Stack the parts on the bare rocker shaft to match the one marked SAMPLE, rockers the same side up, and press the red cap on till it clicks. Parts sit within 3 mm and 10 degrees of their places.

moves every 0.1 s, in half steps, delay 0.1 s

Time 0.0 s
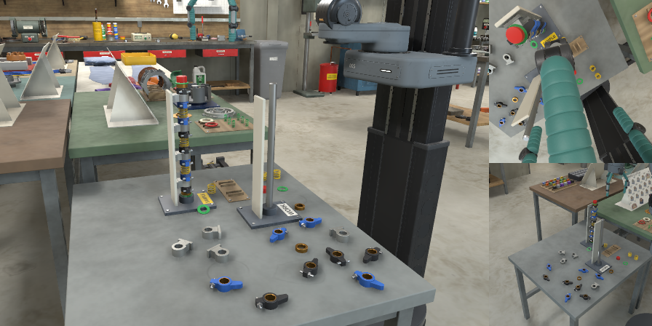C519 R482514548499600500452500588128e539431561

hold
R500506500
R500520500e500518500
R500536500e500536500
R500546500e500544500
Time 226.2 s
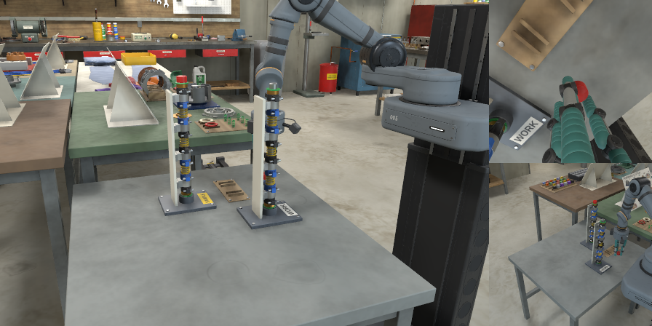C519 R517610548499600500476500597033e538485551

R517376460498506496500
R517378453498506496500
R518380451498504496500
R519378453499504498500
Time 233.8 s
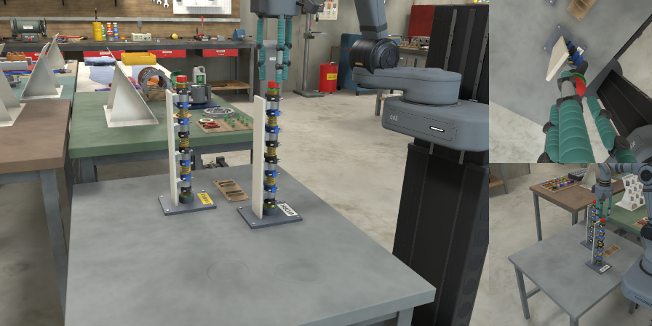C519 R518531508499600500483500599049e571455535

R534440507
R550444511
R550452509
R540464507
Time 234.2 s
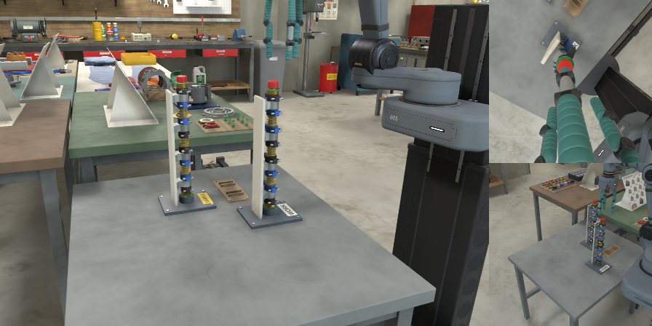C519 R525517510499600499483501599064e577453537

R521482504
hold
R500500500
hold
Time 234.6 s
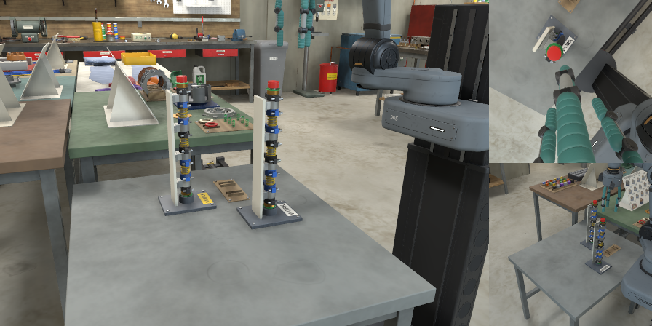C519 R530512511499600500483500599064e581453538

hold
hold
hold
hold
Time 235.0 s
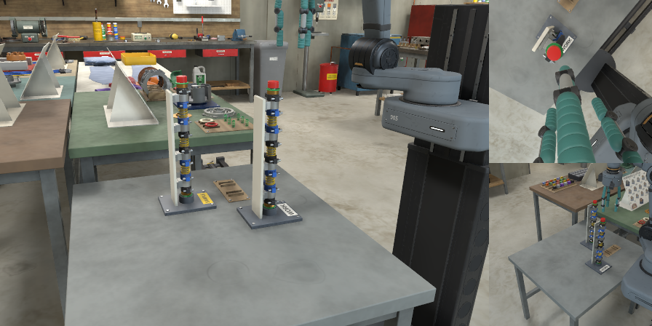C519 R530512511499600500483500599065e581453538

hold
hold
hold
hold
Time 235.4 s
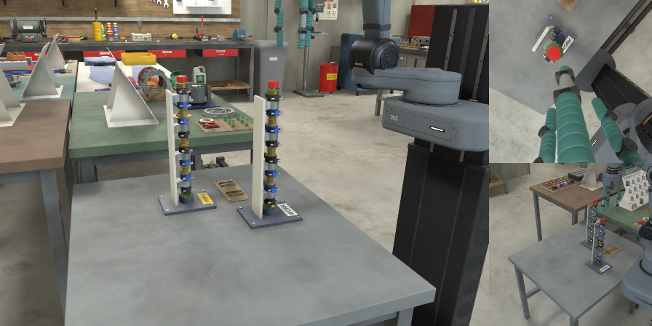C519 R530512511499600500483500599065e581453538

done
